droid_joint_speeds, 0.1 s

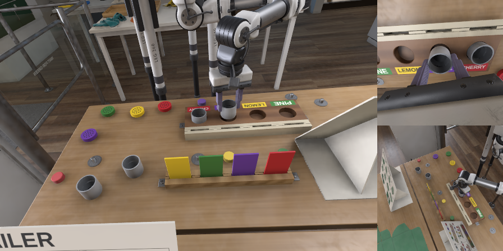R joints -58 97 86 129 82 89 122, 609 -45 75, 0 0 -100, -22 -98 0, 48. Torso joints 629. Base. Camera 1045 -323 478, -70 22 -68, 38 92 -9

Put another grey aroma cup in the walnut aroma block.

[-0.01, -0.03, 0.06, 0.01, 0.06, -0.03, 0.01, 0.69, 0.000, 0.000, 0.000, 0.00]
